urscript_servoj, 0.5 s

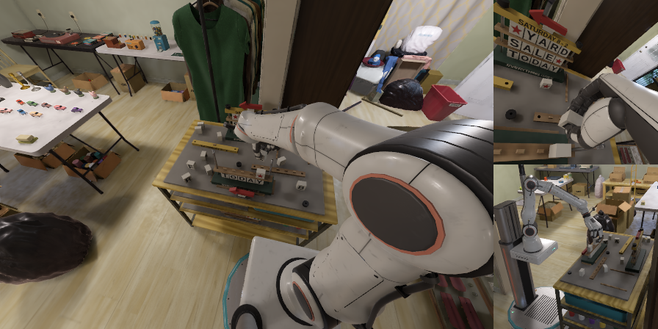R joints -36 4 121 -61 52 76, 535 217 214, 0 -1 -100, 93 -37 0, 21, tips 21 43 176, 34 85 178, 10 86 177, -15 60 80, -31 59 72. Torso joints 540. Base. Head 13 52. Camera 14 174 799, 59 13 -79, 22 -98 0
servoj([-0.6264, 0.0741, 2.1102, -1.0678, 0.8991, 1.3312])
rq_move(215)
set_thumb([0.021, 0.043, 0.176])
set_index([0.034, 0.085, 0.178])
set_middle([0.010, 0.086, 0.177])
set_ring([-0.015, 0.060, 0.080])
set_little([-0.031, 0.059, 0.072])
set_torso([0.540])
set_base([0.000, 0.000, 0.0000])
set_head([0.2240, 0.9139])

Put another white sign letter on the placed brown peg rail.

servoj([-0.6906, -0.0330, 2.2585, -1.0155, 0.6722, 1.2275])
rq_move(243)
set_thumb([0.023, 0.068, 0.168])
set_index([0.032, 0.071, 0.173])
set_middle([0.009, 0.074, 0.172])
set_head([0.2221, 0.9138])
